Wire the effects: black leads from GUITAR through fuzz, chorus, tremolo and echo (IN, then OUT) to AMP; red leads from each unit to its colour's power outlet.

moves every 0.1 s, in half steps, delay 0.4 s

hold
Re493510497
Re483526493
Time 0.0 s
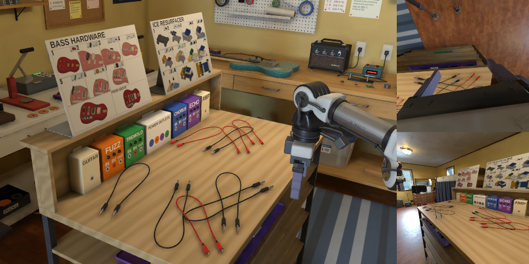C523 R566629472500600500464500407110e625587406

Re483526493
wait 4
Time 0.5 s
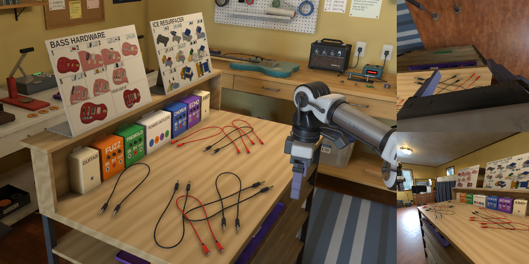C523 R566629472500600500464500407110e623590405

hold
B501499500
B506495498
B513488495
B521480491
B528473489
B534468487
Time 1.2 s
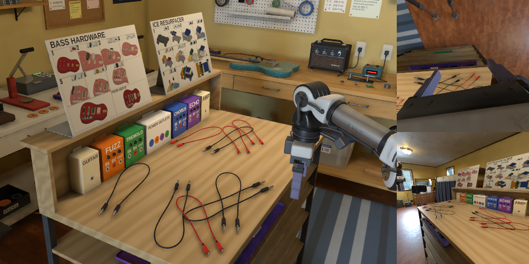C523 R566629472500600500464500407110e622591405

B538464485
B541461484
B542459483
B542459483
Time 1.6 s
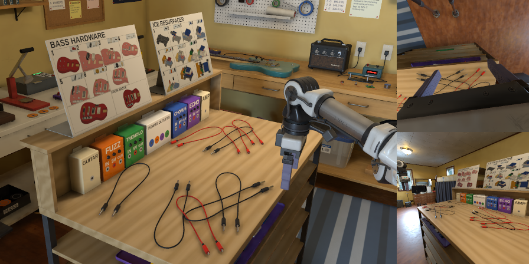C523 R561629485500600500462500407110e616591417

B541460484
B539463485
B535467486
B529473488
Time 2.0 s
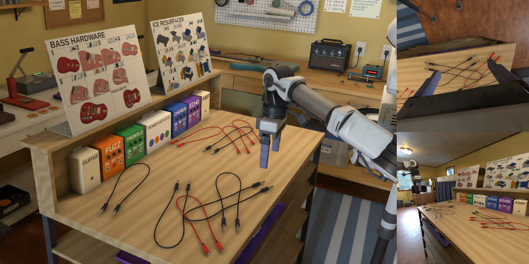C523 R552629513500600500458500409110e604591442

B522479491
B515486494
B507493498
hold
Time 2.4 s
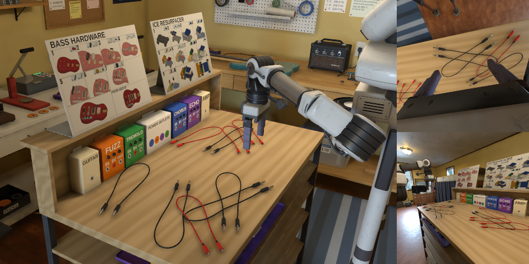C523 R545629541500600500454500411110e594591467

hold
hold
hold
R494504500498490499460
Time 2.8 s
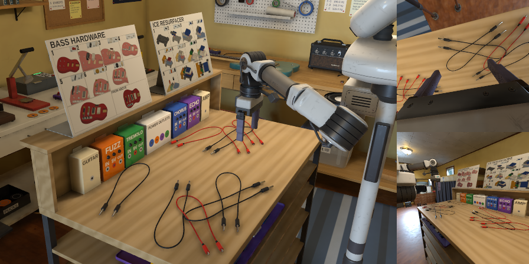C523 R543629552500600500452500412110e590591478

R486506497499478497460
R475508497500466496460
R469512496498454495500
R463514496499444493460e474500511
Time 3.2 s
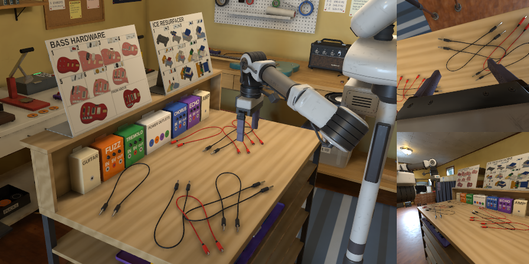C523 R543629552500600500452500412110e590591478

R457516494499436493460e470506510
R455518495499434491460e478494513
R455518495501432492500e478500511
R457516495503432493500e474518505
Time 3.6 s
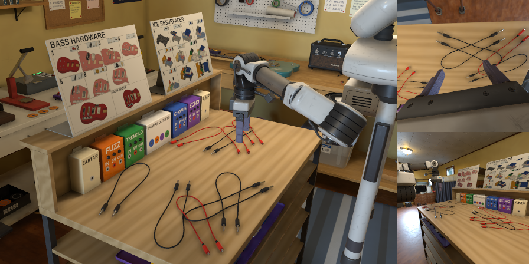C523 R538631551503600499475500403083e589588480

R454518497503432493500e479512504
R454518497505432493500
R453518498505432493500
R451516498507434494500e487516499
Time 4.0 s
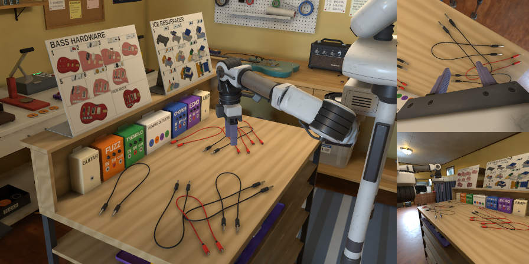C523 R529634550510600502523500403053e583588482

R451516498506434496500e484530496
R452518496508432497500
R450518497508432497500
R450516497510432497500
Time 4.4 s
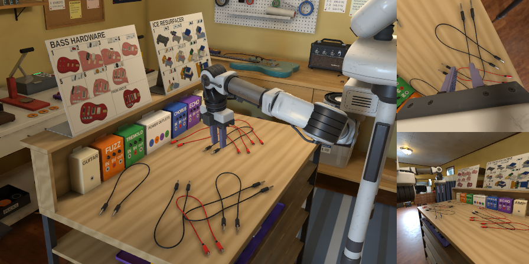C523 R519638549512599511567500426030e579590483

R450516497509432499500
R448516494508432501500
R448516494510432502500
R448518494510432502500
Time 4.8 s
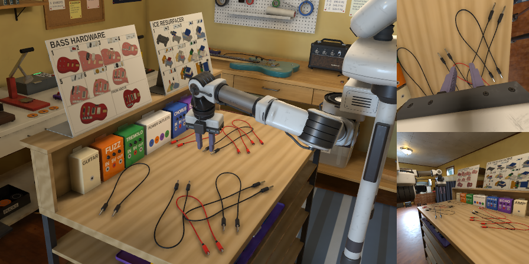C523 R508642548508597521594500467030e577594483

R447518494509432504500e501502498
R445516493507432505500e497510497
R447516494509432506500
R447516492508434507500
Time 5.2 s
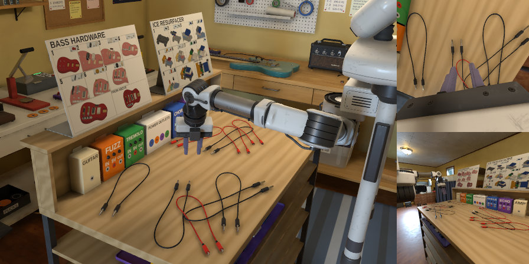C523 R497646547495596529599500517030e577594483

R448516490506434507500e489502506
R448516490505432509500e484504508
R446518489505430509500e478504513
R450516486503432508500e474502517
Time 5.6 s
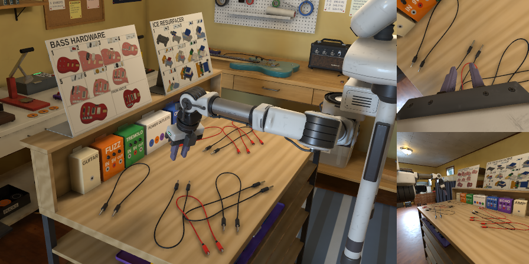C523 R486649546478594528578500563030e576595483

R450518486503432510500e467500523
R450516486501432509500e460510525
R450516484501430509500e452510533
R452518485498430510500e450500543
